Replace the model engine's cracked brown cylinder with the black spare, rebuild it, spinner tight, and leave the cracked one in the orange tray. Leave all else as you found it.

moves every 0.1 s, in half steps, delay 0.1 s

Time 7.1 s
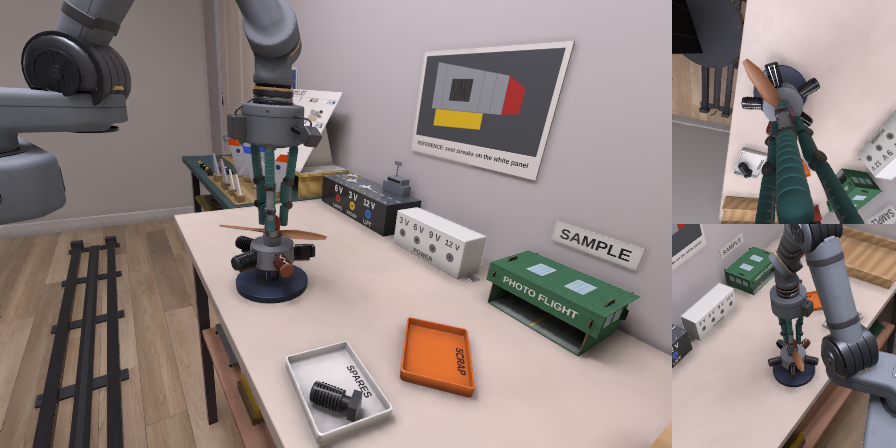C521 R480557393500600500497500600027e442438391

hold
hold
hold
hold
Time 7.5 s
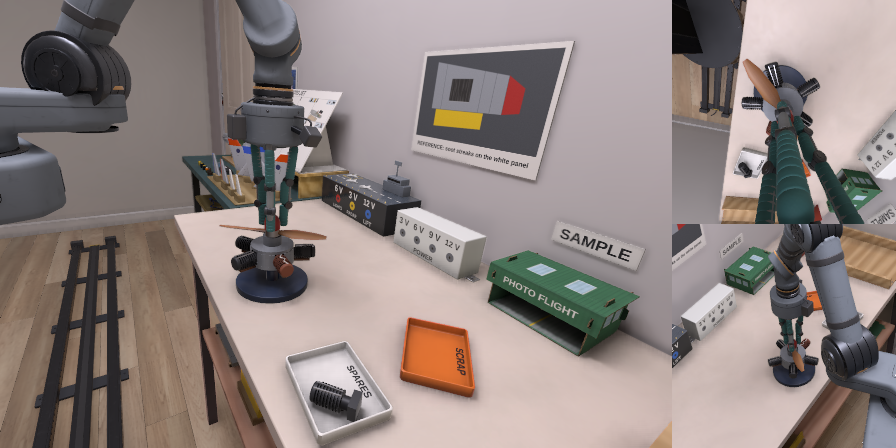C521 R480557393500600500497500600026e442438391

R500502500
R500506500500492500500
R502506499500456500500
R502506499502414499500
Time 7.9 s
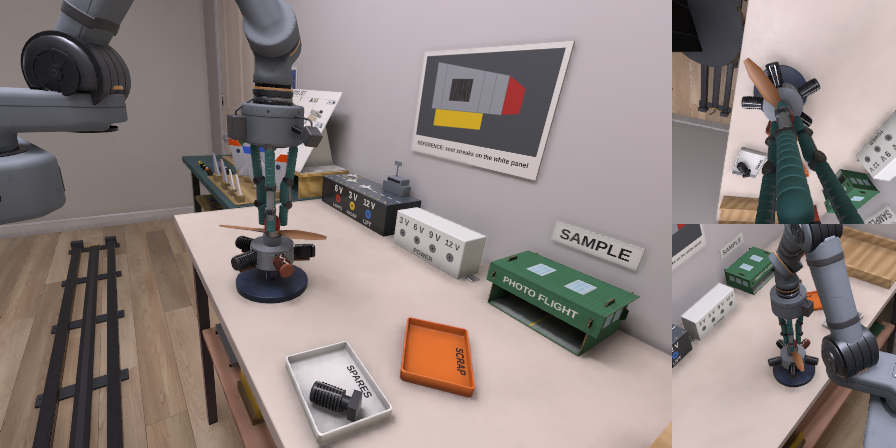C521 R480557393500600500491500600026e443438391

R502506499502390499500
R502506499502382499500
R502502499502378499500
R502500499502378499500
